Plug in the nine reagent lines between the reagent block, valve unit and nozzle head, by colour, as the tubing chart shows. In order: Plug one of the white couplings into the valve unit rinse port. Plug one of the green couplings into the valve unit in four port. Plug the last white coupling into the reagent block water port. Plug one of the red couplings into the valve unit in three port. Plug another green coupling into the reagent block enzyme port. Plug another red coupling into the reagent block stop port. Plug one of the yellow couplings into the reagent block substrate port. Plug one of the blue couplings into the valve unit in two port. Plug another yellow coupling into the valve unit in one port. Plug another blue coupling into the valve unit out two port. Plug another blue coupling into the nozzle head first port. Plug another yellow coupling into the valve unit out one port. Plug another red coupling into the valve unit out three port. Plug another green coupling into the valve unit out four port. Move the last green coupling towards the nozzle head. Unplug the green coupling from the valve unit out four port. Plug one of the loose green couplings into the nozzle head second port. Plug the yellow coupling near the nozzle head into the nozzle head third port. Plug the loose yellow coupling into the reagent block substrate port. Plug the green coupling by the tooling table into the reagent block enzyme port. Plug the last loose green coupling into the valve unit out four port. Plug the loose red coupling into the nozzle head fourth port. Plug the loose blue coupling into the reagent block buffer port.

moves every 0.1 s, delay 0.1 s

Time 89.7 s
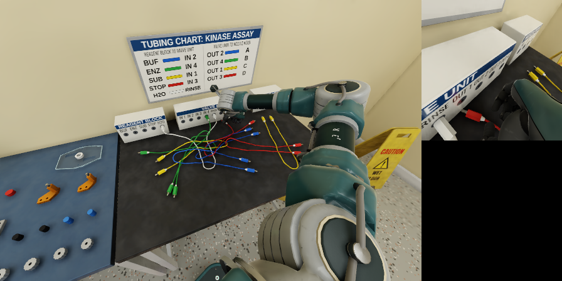C546 R522628408475595519576507565009t517530606i518565607m507543574r490540566l479539560e575552331 E459546

R495517504500498500500
R500514499
R501510498
hold
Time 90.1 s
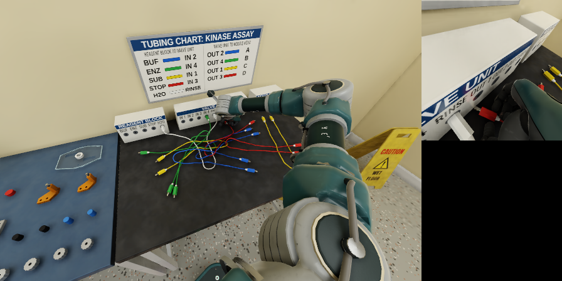C546 R521634409475595519575507566009t517530606i518564607m507543574r490540566l479539560e572554333 E459546

R499502498
Ri499500501
Ri499501502
Rt500503500i500499502
Rt500505500i500497501
Ri500496501
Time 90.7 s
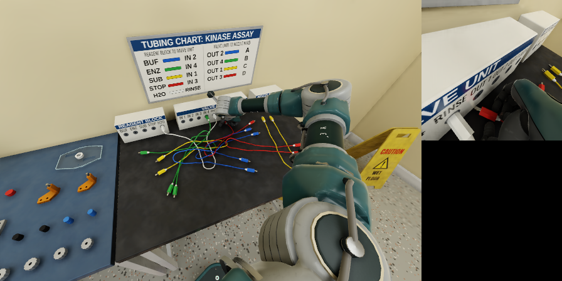C546 R521634410475595519575506566007t518531606i518564607m507543574r490540566l479539560e572554334 E459546

R499503498i500496501
Rt500499500i500501501
Rt501505497i501495498m500500499r500501499l500500499
Rt502513492i503488493m500500497r500500497l500500497
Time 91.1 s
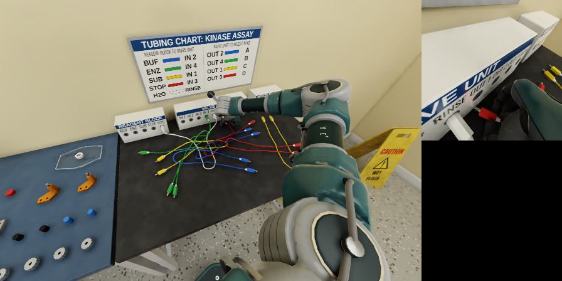C546 R521634410475595519575506566004t518533607i518561607m507543574r490540566l479539560e571554334 E459546

Rt502518488i503483490
Rt502517490i502485492m500500497r500500497l501500497
Rt502518490i501484492m500500497r500500497l501501498
Rm500500497r500500497l501501498
